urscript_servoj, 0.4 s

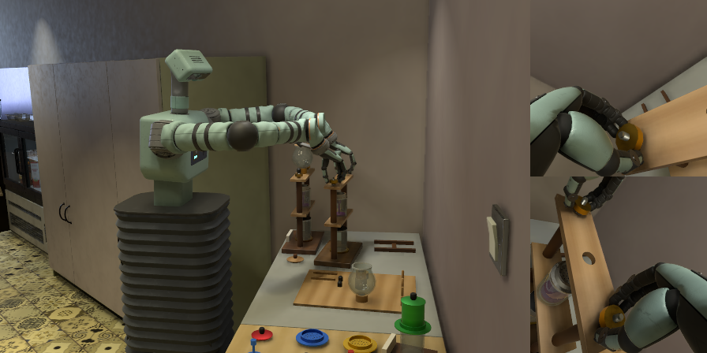R joints 90 45 -76 88 91 -67 56, 577 -48 305, 0 -1 -100, 86 51 -1, 29, tips 13 19 105, 18 60 106, 3 60 106. L joints 90 44 -76 86 86 -94 108, 603 121 303, -1 -1 -100, -96 -26 1, 29, tips 14 -19 105, 18 -61 106, 3 -59 105. Torso joints 300. Base. Camera 735 -1928 697, -20 96 -20, 98 20 -3
servoj([1.5664, 0.7810, -1.3197, 1.5325, 1.5805, -1.1668, 0.9753]) # right
rq_move(164) # right
set_thumb([0.013, 0.019, 0.105]) # right
set_index([0.018, 0.060, 0.106]) # right
set_middle([0.003, 0.060, 0.106]) # right
servoj([1.5691, 0.7751, -1.3302, 1.4995, 1.5081, -1.6358, 1.8848]) # left
rq_move(165) # left
set_thumb([0.014, -0.019, 0.105]) # left
set_index([0.018, -0.061, 0.106]) # left
set_middle([0.003, -0.059, 0.105]) # left
set_torso([0.300])
set_base([0.000, 0.000, 0.0000])

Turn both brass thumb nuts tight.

servoj([1.4478, 0.6890, -1.0915, 1.2235, 2.1253, -1.2938, -0.1495]) # right
rq_move(163) # right
set_middle([0.004, 0.060, 0.106]) # right
servoj([1.7187, 0.5463, -1.5048, 1.1810, 1.8920, -2.0722, 2.6619]) # left
rq_move(163) # left
set_thumb([0.014, -0.018, 0.105]) # left
set_middle([0.003, -0.060, 0.106]) # left
set_base([0.000, 0.000, -0.0003])
